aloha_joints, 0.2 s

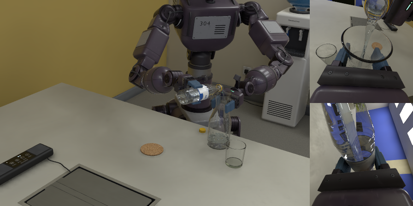R joints 43 34 -9 88 -151 24 -83, 826 -269 284, 96 28 -2, 1 4 100, 57. L joints 71 23 -61 71 -138 6 19, 761 -136 196, 55 -82 -17, -83 -56 0, 61. Torso joints 202. Camera 2257 -735 918, -89 19 -41, 20 98 2
[1.237, 0.399, -1.067, 1.240, -2.415, 0.109, 0.340, 0.65, 0.759, 0.588, -0.153, 1.543, -2.638, 0.412, -1.442, 0.61, 0.202]

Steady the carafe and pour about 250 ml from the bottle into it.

[1.235, 0.401, -1.067, 1.242, -2.415, 0.109, 0.340, 0.56, 0.762, 0.590, -0.154, 1.545, -2.641, 0.418, -1.444, 0.57, 0.202]
